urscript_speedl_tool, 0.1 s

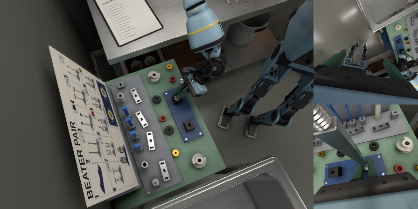R 77 774 320, -61 75 -26, -38 1 92, 12. L 484 373 104, 0 100 0, -94 0 34, 110. Base. Camera 1629, -1 94 34, 100 1 0

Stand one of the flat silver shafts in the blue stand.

speedl(in_tool([-0.008, -0.001, 0.007, 0.00, 0.00, 0.00]), a=5) # right
rq_move(205) # right
speedl(in_tool([0.000, 0.000, 0.000, 0.00, 0.00, 0.00]), a=5) # left
rq_move(0) # left
set_base([0.000, 0.000, 0.00])
